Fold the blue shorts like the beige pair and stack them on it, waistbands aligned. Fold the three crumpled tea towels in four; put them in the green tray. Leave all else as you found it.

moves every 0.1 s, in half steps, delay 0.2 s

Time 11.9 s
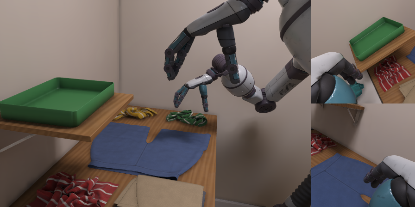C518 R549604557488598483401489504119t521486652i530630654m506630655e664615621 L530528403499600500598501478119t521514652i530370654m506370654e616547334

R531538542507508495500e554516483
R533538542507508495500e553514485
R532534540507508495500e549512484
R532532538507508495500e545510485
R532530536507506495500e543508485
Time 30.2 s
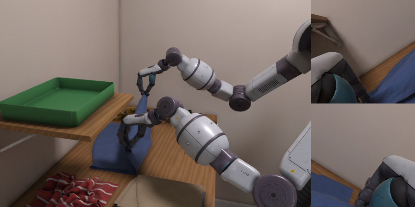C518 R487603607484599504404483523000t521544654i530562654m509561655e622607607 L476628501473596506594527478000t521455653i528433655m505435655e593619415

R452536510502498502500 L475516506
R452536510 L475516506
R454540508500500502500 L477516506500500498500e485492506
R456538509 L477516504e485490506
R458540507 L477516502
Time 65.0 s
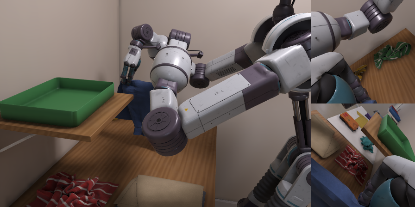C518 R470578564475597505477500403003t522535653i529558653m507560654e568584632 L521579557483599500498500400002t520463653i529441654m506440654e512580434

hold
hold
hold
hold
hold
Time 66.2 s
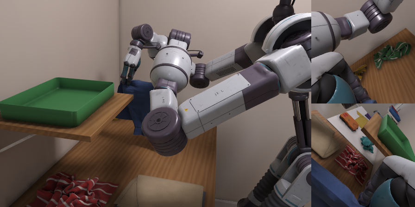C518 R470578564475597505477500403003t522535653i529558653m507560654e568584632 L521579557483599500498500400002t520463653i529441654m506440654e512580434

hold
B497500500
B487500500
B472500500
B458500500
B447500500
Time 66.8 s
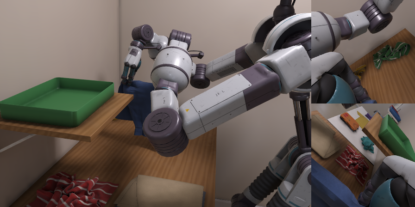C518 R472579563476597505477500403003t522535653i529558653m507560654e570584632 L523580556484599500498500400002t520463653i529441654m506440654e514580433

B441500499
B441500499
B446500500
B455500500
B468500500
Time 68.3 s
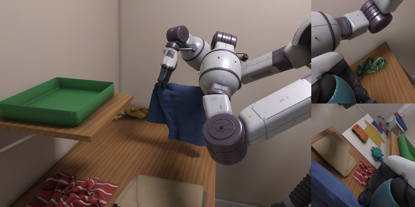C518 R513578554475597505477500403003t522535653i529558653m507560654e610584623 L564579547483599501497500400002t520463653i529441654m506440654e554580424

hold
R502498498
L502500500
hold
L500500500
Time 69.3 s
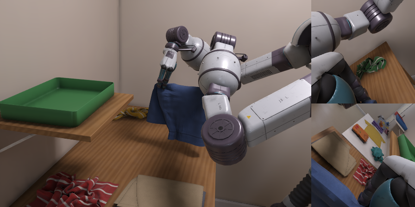C518 R513578554475597505477500403003t522535653i529558653m507560654e611584623 L564579547483599500497500400002t520463653i529441654m506440654e554581424

hold
hold
hold
hold
hold
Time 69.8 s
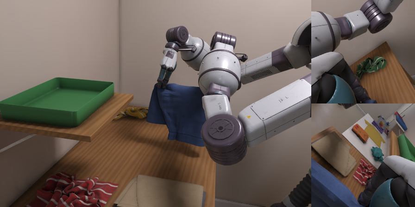C518 R513579554475597505477500403003t522535653i529558653m507560654e611584623 L564579547483599500497500400002t520463653i529441654m506440654e554581424

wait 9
R499500494 L499498492
R498498486 L498498486
R496498477 L498498477
R495496471 L497496471
R496498465 L493494466
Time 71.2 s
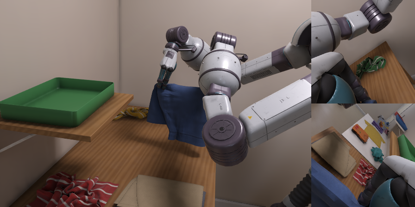C518 R513578552475597505477499403003t522535653i529558653m507560654e610584622 L563579545483599500497500400002t520463653i529441654m506440654e554580423

R494496461 L493494460
R494496454 L494496454
R491496448 L493496448
R490496441 L492492442
R489494435 L488492437
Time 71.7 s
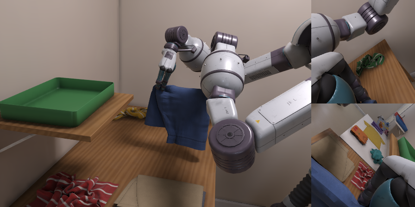C518 R511578543475597505477499403003t522535653i529558653m507560654e605584617 L562578537483599501497500400002t520463653i529441654m506440654e556580413

R489494433 L487494433
R490496429 L487494431
R488496429 L487494431
R488496429 L487496431
R487496431502500502500 L487496431498498500500
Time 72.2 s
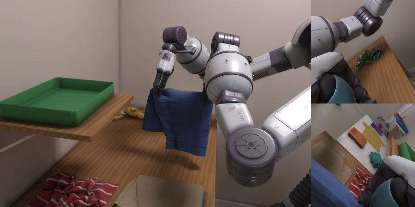C518 R508577525475597505477500403003t522535653i529558653m507560654e597584607 L558577518483599501497500400002t520463653i529441654m506440654e562577395

R487498431 L487496431
R487498431500498502500 L487498431
R488498429 L485498433500500500500
R485498431 L485500433
R485498431500500502500e474484463 L485500431
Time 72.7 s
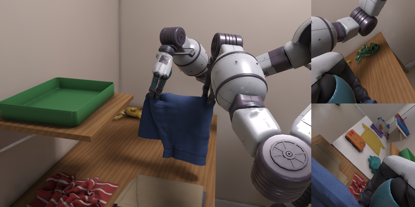C518 R504576506475597506478500403003t522535653i529558653m507560654e589582596 L555576499483599500498500400002t520463653i529441654m506440654e572572375

R485500431498500502500e473472477 L485500431
R485498431e474474471 L485498431
R485500433498500502500 L485500431
R486498429 L483500430
R486500429498500502500 L482500428
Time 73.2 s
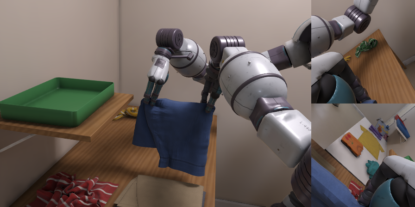C518 R500576488475597505478499403003t522535653i529558653m507560654e581577586 L551576481483599500498500400002t520463653i529441654m506440654e586564357

R486500429 L484500428
R483500430498500502500 L483500430500498500500
R483498430 L483500430
R485498431498500502500 L483500430
R485500431 L483500430
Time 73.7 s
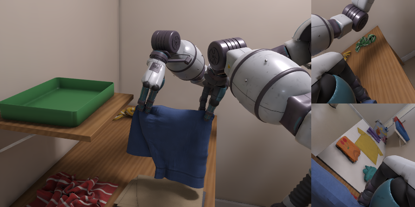C518 R496576469474597503478497403003t522535653i529558653m507560654e576575571 L546576462483599500498500400002t520463653i529441654m506440654e602551342

R485500431497500504500e480468464 L483500430
R483498430e473444481 L483498430
R483496434e470430487 L483498432
R485500435498500502500e473430481 L485500433
R483500434496500501500e475432478 L483502432
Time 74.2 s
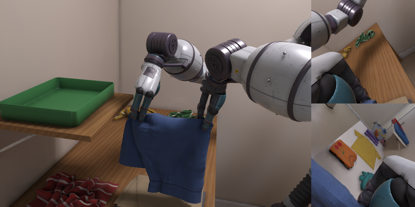C518 R492576450473596502477496403003t522535653i529558653m507560654e570567560 L542576444483599500498500400002t520463653i529441654m506440654e616532332

R483498432e476432472 L483500432
R485498435e479432468 L485502435
R486498439498500502500e483434467 L486500437
R487496445496500501500e490442466 L487500443
R490500452496500501500e493454466 L488500449
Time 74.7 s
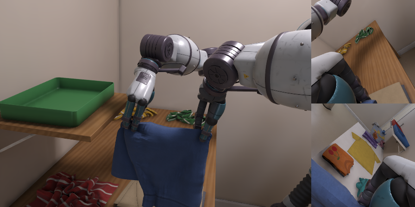C518 R487576432473596501477495403003t522535653i529558653m507560654e564549552 L538577426483599500498500400002t520463653i529441654m506440654e627511329

R491504458496500501500e495462471 L491506458
R490512464495500503500e494470475 L492512462
R491516470e497474481 L493516468498498502500
R494514475496498501500e497476483 L494514475
R497510479e498486486 L497514481498500500500
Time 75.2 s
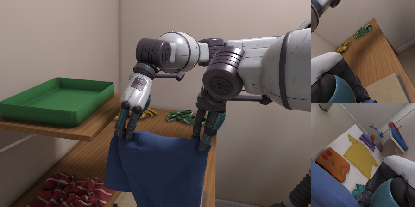C518 R484578420472596498477492403003t522536653i529558653m507560654e562537544 L535578414483599500498500400002t520463653i529441654m506440654e631503329

R498510488498500502500 L496510485498500500500
R497504493 L497504491
hold
hold
hold
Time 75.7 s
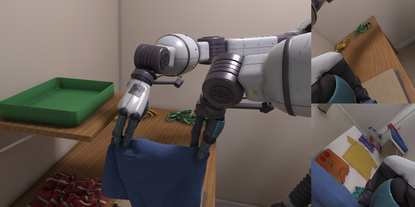C518 R483581416472596496478490403003t522536653i529558653m507560654e561534540 L534581410483598499498499400002t520463653i529441654m506440654e632502329

hold
hold
hold
hold
hold
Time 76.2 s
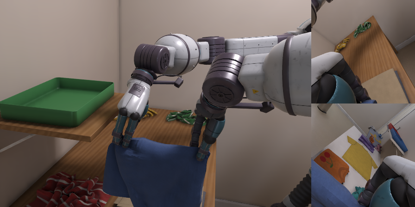C518 R484581416472596496478490403003t522536653i529558653m507560654e561534540 L534581410483598499498498400002t520463653i529441654m506440654e632501329

hold
hold
hold
hold
hold
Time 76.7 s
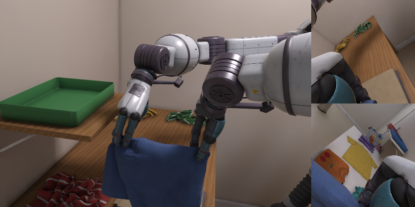C518 R484581416472596496478490403003t522536653i529558653m507560654e561534540 L534581410483598499498498400002t520463653i529441654m506440654e632501329

hold
hold
hold
hold
hold
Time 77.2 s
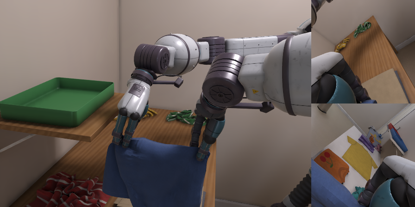C518 R484581416472596496478490403003t522536653i529558653m507560654e561534540 L534581410483598499498498400002t520463653i529441654m506440654e632501329

hold
hold
hold
hold
hold
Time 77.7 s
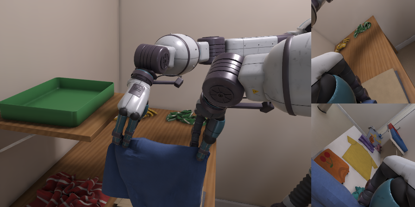C518 R484581416472596496478490403003t522536653i529558653m507560654e561534540 L534581410483598499498498400002t520463653i529441654m506440654e632501329

hold
hold
hold
hold
hold
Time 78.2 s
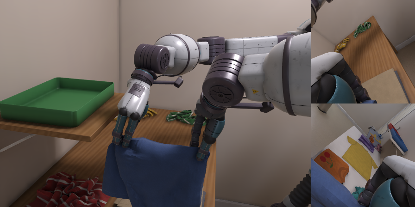C518 R484581416472596496478490403003t522536653i529558653m507560654e561534540 L534581410483598499498498400002t520463653i529441654m506440654e632501329

hold
hold
hold
hold
hold
hold
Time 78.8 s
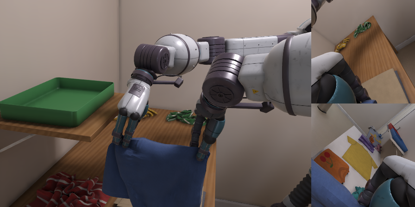C518 R484581416472596496478490403003t522536653i529558653m507560654e561534540 L534581410483598499498498400002t520463653i529441654m506440654e632501329

hold
R500504500498500500500 L502504502
R500508502 L502508502498500500500
R501514504496500499500 L501514504
R501516506 L501516506498502502500
R501522508496500501500 L503520509496502501500
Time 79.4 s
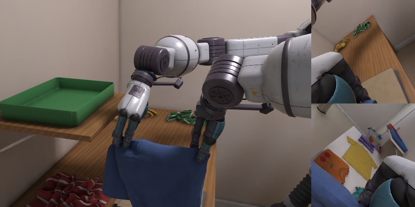C518 R484582416472596495478489403003t522536653i529558653m507560654e561535540 L534582410483598498498498400002t520463653i529441654m506440654e632502329

R502522511494500501500 L502522511
R504526513492500501500 L504526513494500499500
R501528516491500503500 L504528515492500501500
R503530521491500503500 L505530521492500501500
R506532525491500503500 L506532525492500501500
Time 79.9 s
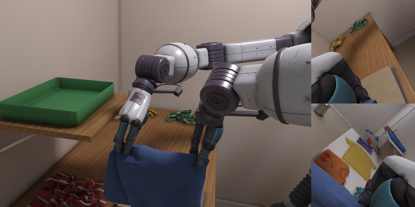C518 R484588419472595490477483404003t522536653i529558653m507560654e562541545 L535589412483598494498494400002t520463653i529441654m506440654e629506329

R507534530491500503500e507528542 L508534528492500501500
R507532530491500503500 L507532532490500500500
R507532532492500501500 L507530532490500500500
R508536534492498501500 L508534534490500500500
R507532534491498503500 L508532534492500501500
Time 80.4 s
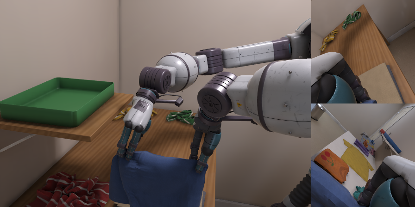C518 R486596425469594483478475406003t522536653i529558653m507560654e564549556 L536598419482597486498486401002t520463653i529441654m506440654e624516329

R508530536491500503500 L508532534492500501500
R508532534489500502500 L508530534490500500500
R508532534489500502500 L510532536490500500500
R507534534490500500500 L508534534490500500500
R507532532490498500500e518528536 L507534532490500500500
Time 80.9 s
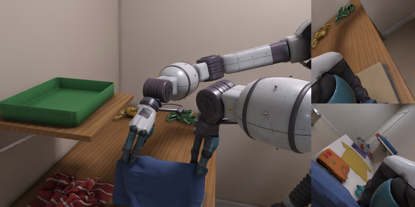C518 R488605434468591475479467408003t522536653i529558653m507560654e568559567 L538606428482596479498478403002t520463653i529441654m506440654e618533331

R507534532490498500500 L507532532490502500500
R507532532490500500500 L507532532489502502500
R507534532490500500500 L509534532488500502500
R507532532490498500500 L509532532488500500500
R507534532490498500500 L507532532490500500500
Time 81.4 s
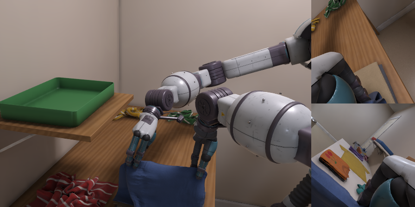C518 R490614442468588467479459411003t522536653i529558653m507560654e573568576 L540616435482594470498469405002t520463653i529441654m506440654e612550337

R507534534488498500500 L507532532490500500500
R507532534488498500500 L509534532488500500500
R507532532490498500500 L509532532488500500500
R507532532489500502500 L507532532490500500500
R509534532488500502500 L507532532489500502500
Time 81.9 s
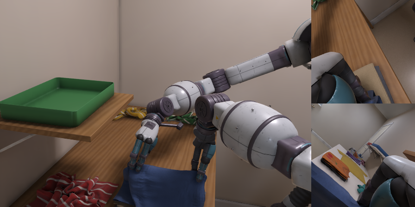C518 R491622450468585457480450416003t522536653i529558653m507560654e581579583 L542624443482590461498460409002t520463653i529441654m506440654e605565345

R508534534488498500500e541552511 L509532532490500500500
R507532534490498500500e539548507 L508532534490500500500
R507528534490498500500e540550503 L507532534488500500500
R509532532488498498500m500489494e543552499 L508532534488500498500
R508530534488496498500 L508530534490500498500
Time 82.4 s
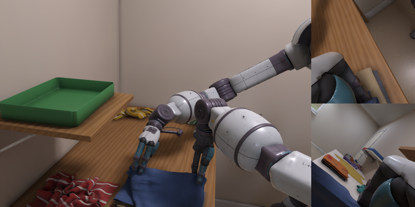C518 R493630459468580449482442421003t521536653i529558653m507560654e592592586 L544633452482586452499451413002t520463653i529441654m506440654e600577354

R507528534490496500500 L507528534490500500500
R507526532490498500500 L507528530490500500500
R508524528490498498500 L506524527492498499500
R506522525492498499500 L506520525492498499500
R505520521494498499500 L506520523492500499500
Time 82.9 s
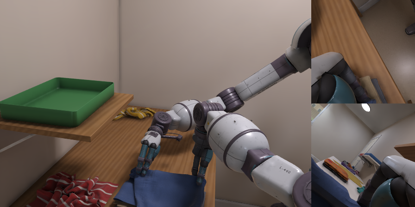C518 R495637467470575441483435426003t521536653i529558653m509560654e602604585 L546641460483581444498443418002t520463653i529441654m506441654e594587366

R503516519494500499500 L503516519494500499500
R501512516496500501500 L504512515496500499500
R502510512496498501500 L504510513
R503508509 L503508509498500500500
L501506504
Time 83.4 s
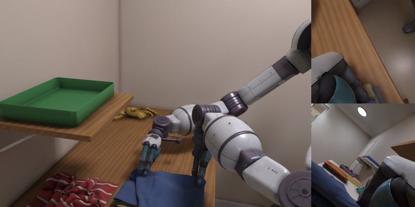C518 R496641472471572437484431429003t521536653i529558653m509560654e607610584 L547645465485579440498439421002t520463653i529441654m506441654e591593373

L500502502
hold
hold
R499502504498500500500 L499502504496500501500
R500504510496500499500 L498504510494500501500
R499506516492498501500 L500504514492500499500
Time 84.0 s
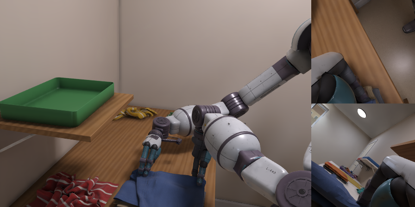C518 R497642473471571436484430430003t521536653i529558653m509560654e608611584 L547646465485578439498438421002t520463653i529441654m506441654e591594375

R499506520492498501500 L499504516492498499500
R499508518492498501500e509508495 L499506518490498500500
R499506518490500500500e509508495 L499508520490500500500
R499506518490500500500 L497508518490500500500
R499506518492498501500 L499506518492498499500
